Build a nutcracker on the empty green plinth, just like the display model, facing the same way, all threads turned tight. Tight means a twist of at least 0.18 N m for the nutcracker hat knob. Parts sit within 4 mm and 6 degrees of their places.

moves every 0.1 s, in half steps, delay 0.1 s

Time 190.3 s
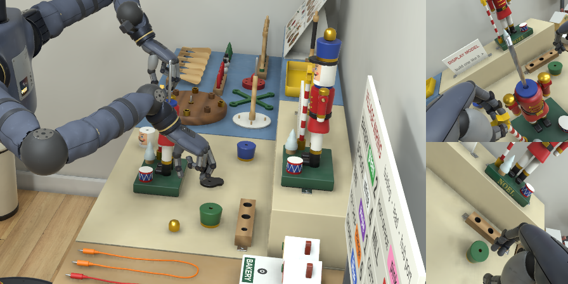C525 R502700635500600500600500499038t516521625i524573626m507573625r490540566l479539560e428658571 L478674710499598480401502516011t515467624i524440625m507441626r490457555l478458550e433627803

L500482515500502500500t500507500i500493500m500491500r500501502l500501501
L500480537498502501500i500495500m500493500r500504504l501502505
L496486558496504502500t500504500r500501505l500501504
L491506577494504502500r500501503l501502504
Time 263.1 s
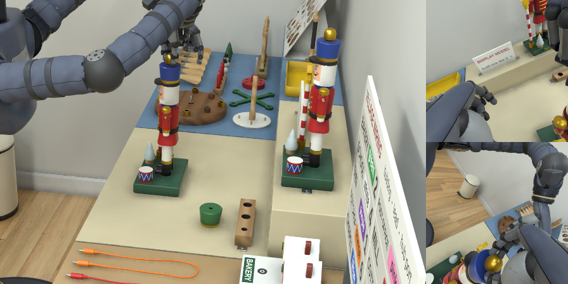C525 R484645691500600500465500594024t515524624i524563626m506563626r490540566l479539560e451629613 L492658727500597476400500501047t515496624i515411625m506457574r490460566l478461560e422614806

R499500498500532500500m500494500
R501500497499556498500t501505499i500498500m500499499
R501500497499578498500t501510498i499495499m500498498r500500498l500500498e473474440
R499500498500592500500t501512498m499498498r500500497
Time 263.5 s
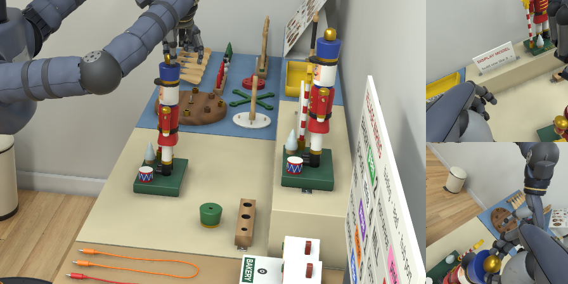C525 R484645691500600499496501600022t515525624i524563626m507560626r490540566l479539560e448626605 L492658727500597476400500501047t515496624i515411625m506457574r490460566l478461560e422614806

R500500500502598499500i499494498m499496498l501500497
R500500500502600499500t502510498i499493498r500500497e464438476
R500500500500598500500m500496498r500500497l501501497
R501500502500598500500
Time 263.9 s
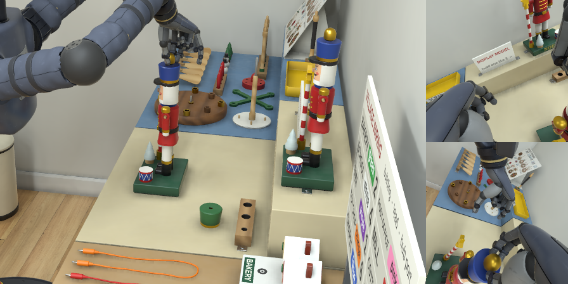C525 R484646690500600500564501577019t513527624i524563625m506559625r490540562l479539557e441614599 L492658727500597476400500501047t515496624i515411625m506457574r490460566l478461560e422614806

R501500502499600498500t503510498r500500497l500500498
R500500500499600498500m500497499l500500498e480432561
R500500500500598500500r500501497l500500498
R500500500500598500500
